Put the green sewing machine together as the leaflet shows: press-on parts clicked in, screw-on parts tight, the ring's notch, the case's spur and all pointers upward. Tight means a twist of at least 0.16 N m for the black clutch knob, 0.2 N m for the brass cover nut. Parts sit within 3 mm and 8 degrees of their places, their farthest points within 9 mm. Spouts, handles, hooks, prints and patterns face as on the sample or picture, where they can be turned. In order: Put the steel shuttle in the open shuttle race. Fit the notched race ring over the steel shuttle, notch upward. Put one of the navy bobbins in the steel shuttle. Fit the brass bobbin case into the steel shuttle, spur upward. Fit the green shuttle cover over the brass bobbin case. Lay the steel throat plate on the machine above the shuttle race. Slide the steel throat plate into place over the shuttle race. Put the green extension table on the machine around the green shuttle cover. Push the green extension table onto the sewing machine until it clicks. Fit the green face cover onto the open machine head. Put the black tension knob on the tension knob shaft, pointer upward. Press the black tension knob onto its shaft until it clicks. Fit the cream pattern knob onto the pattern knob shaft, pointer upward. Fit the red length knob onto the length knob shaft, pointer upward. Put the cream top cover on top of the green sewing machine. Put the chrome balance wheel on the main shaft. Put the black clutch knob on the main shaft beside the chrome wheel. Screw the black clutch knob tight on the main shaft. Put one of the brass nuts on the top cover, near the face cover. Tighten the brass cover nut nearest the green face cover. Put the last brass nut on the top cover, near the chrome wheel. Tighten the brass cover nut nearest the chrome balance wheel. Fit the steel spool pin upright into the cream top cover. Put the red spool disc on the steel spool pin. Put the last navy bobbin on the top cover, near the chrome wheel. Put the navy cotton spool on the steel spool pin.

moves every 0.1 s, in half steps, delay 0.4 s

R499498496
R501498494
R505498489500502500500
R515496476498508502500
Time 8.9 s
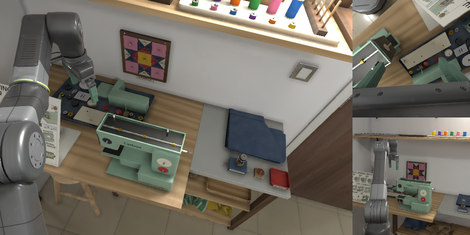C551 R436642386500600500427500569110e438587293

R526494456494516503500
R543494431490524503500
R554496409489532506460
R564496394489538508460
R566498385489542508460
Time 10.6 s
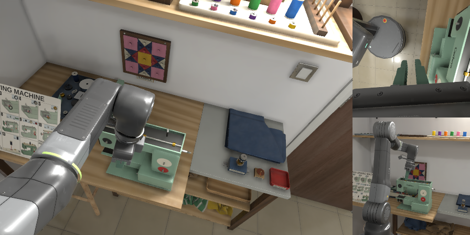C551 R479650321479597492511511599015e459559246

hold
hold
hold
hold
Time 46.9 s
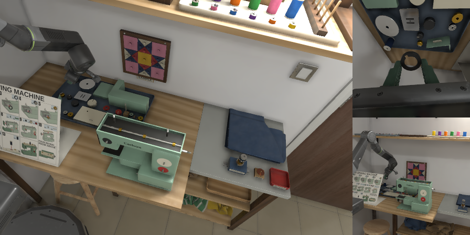C551 R400679444453577544456522413040e386568366

R531452443500562556500
R535458437500562556500
R537466431500560556500
R540476424501558557500
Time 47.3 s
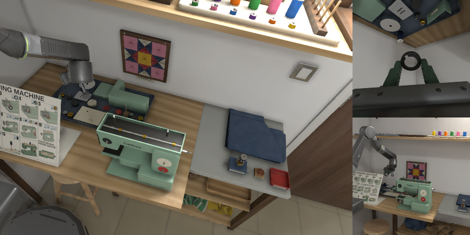C551 R405668435454560565419502442040e389561354

R542486417501558560500
R540496411501556563500
R535506405501554563500
R532514401499552564500
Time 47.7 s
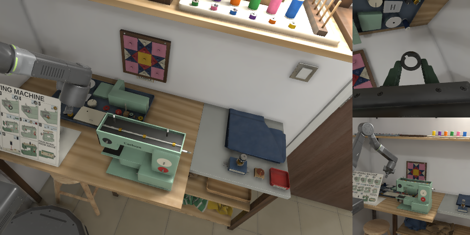C551 R413660421467543584408463483040e392555341

R527524401501550567500
R520532398503546569500
R514534403504542570500
R507536408506538574500
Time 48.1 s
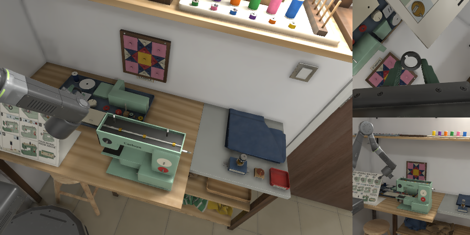C551 R422660401488532594436425518040e397554329

R502538418509536577500
R502538425510532575500
R503536432513528576500
R504534444515526572500
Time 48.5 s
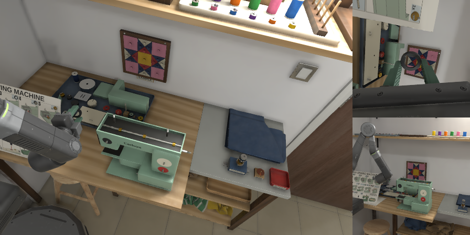C551 R426667380505528596491405529040e406556318

R503522468510516545500
R500508490
hold
hold
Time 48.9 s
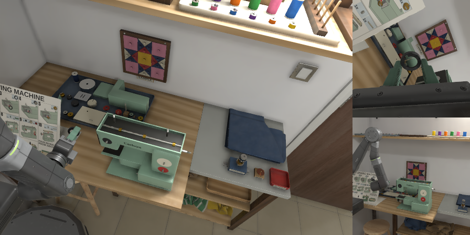C551 R427675364512525596551415515039e420565307

hold
hold
R497500502
R495500504
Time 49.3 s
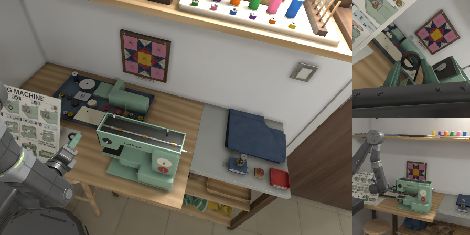C551 R428677361513523596562422510039e425569303

hold
hold
hold
R508518481510510533500
R520538464519518567500
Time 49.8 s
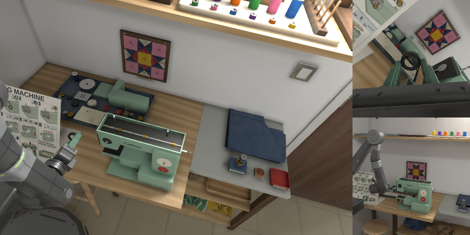C551 R427677361513523596562422510039e425569303

R532550460523520578500
R538554468523518578500
R545562473521518580500
R553568477521516580500
R559574485523514578500
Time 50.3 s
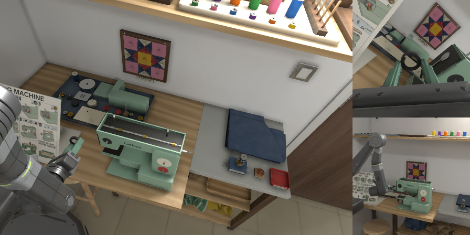C551 R430681357515520597579439501039e431575299

R561576491522512574500
R554568498517510565500
R545554506515508552500
R532536518510506535500
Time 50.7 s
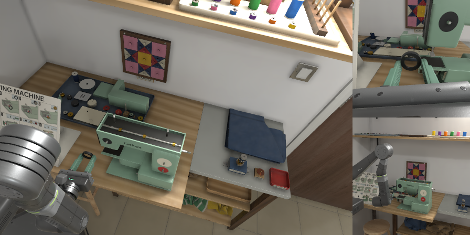C551 R440694351517513598599496483039e444593291

R522522528505504519500
R510508525502502509500
R504502515
R499498506
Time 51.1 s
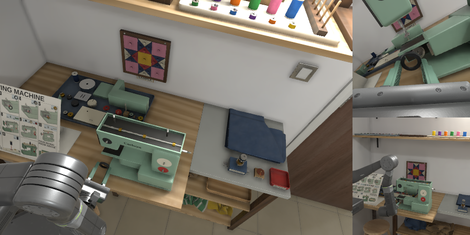C551 R453710351519507598586548480039e453613292

hold
R498498501
R498500501
hold
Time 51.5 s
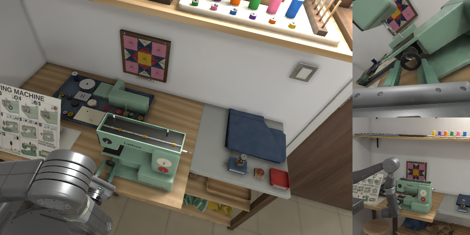C551 R455712355520507598582553480039e454614295

R499500506
R500498510
R500498513499500498500
R500498513
R501500512
R500500510
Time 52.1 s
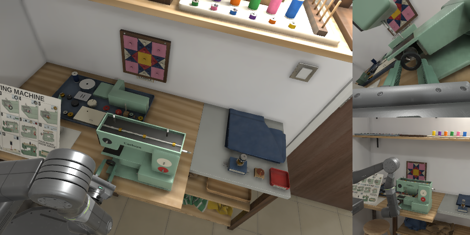C551 R455712356520507598582553480039e454614296

R500498510
R501498512
R501498512
R501500512
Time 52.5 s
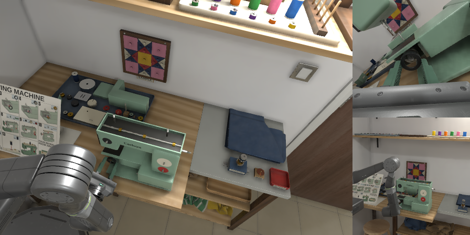C551 R456712358520507598582553479039e454614299

R500500510
R501500507
hold
R500498503
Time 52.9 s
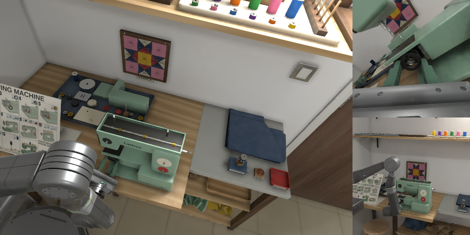C551 R457712361520507598582553479039e454614301

R498498504
R499498506
hold
R501500504
